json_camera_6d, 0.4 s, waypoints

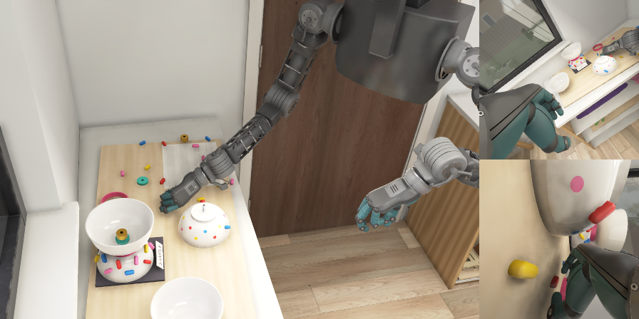R -244 135 1662, -81 24 54, -32 58 -75, 24, tips 16 20 107, 17 74 108, 7 43 73, -10 40 65. L 321 150 1219, -4 78 63, 98 -9 18, 40, tips 15 -19 125, 23 -74 125, 6 -74 125, -10 -40 66. Base. Camera 1183, 4 -78 -63
{"right": {"position": [-0.244, 0.135, 1.662], "rotation": [0.491, 0.777, 0.394, -0.322, 0.582, -0.747], "gripper": 0.024, "thumb": [0.016, 0.020, 0.107], "index": [0.017, 0.074, 0.108], "middle": [0.007, 0.043, 0.073], "ring": [-0.010, 0.040, 0.065]}, "left": {"position": [0.321, 0.150, 1.219], "rotation": [-0.197, -0.624, 0.756, 0.979, -0.091, 0.180], "gripper": 0.040, "thumb": [0.015, -0.019, 0.125], "index": [0.023, -0.074, 0.125], "middle": [0.006, -0.074, 0.125], "ring": [-0.010, -0.040, 0.066]}, "base": [0.000, 0.000, 0.000]}

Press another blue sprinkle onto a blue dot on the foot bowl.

{"right": {"position": [-0.231, 0.102, 1.637], "rotation": [0.491, 0.777, 0.394, -0.322, 0.582, -0.746], "gripper": 0.024, "thumb": [0.016, 0.020, 0.107], "index": [0.016, 0.074, 0.108], "middle": [0.007, 0.043, 0.074], "ring": [-0.010, 0.040, 0.066]}, "left": {"position": [0.321, 0.150, 1.219], "rotation": [-0.197, -0.624, 0.756, 0.979, -0.091, 0.180], "gripper": 0.040, "thumb": [0.015, -0.019, 0.124], "index": [0.023, -0.074, 0.125], "middle": [0.006, -0.075, 0.125], "ring": [-0.010, -0.040, 0.066]}, "base": [0.000, 0.000, 0.000]}
